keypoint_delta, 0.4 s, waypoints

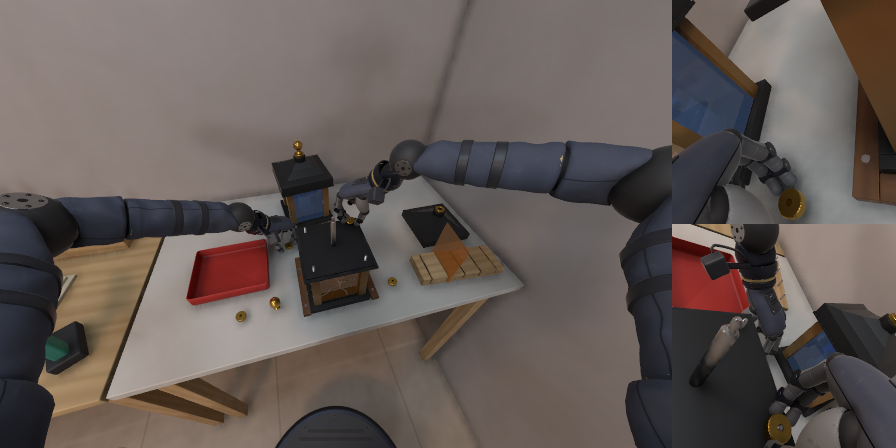R 39 411 430, 0 100 0, -86 0 51, 18, tips 14 31 124, 24 64 125, 6 63 125, -10 43 56, -22 42 51. L -159 574 482, 1 100 1, -63 2 -78, 35, tips 15 -21 125, 24 -71 126, 6 -71 126, -10 -40 66, -21 -39 60. Base. Head 0 45. Camera 590, 0 70 71, 100 0 0

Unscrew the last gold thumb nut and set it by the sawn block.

R499500500489500523509500479t501514496i499491497m500495498r500500500l500500500 L499501500504501504498501497t501499500i500500500m500500500r500500500l500500500 B500500500 E500500
